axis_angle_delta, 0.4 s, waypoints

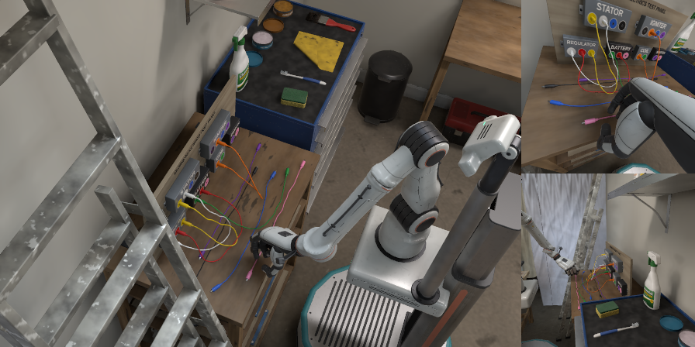R 456 264 40, 21 27 -94, 79 -61 0, 14, tips 24 41 155, 25 92 157, 9 62 105, -14 57 94, -30 55 84. Base. Camera 177 1174 1737, 20 -58 -79, -92 -38 5

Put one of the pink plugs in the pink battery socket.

position: 2.7 3.2 -4.3; rotation: 0.62 0.78 -0.04 0.1; gripper: 1.4; thumb: 0.0 0.0 0.0; index: 0.0 -0.1 0.0; middle: 0.0 0.0 0.0; ring: 0.0 0.0 0.0; little: 0.0 0.0 0.0
base: 0.0 0.0 0.0
